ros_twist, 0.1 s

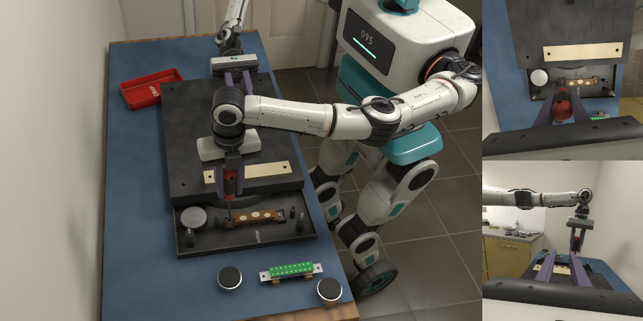R 490 -28 226, 27 96 -5, 96 -27 0, 32. L 624 178 163, 1 0 -100, -98 18 -1, 33. Base. Camera 901 808 1020, -30 -61 -74, -90 43 1

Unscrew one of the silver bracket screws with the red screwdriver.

right_twist: {linear: {x: 0.000, y: 0.000, z: 0.000}, angular: {x: 0.00, y: 0.00, z: 0.00}}
right_gripper: {position: 0.032}
left_twist: {linear: {x: -0.004, y: 0.001, z: 0.000}, angular: {x: 0.00, y: 0.00, z: 2.21}}
left_gripper: {position: 0.018}
cmd_vel: {linear: {x: 0.000, y: 0.000}, angular: {z: 0.00}}
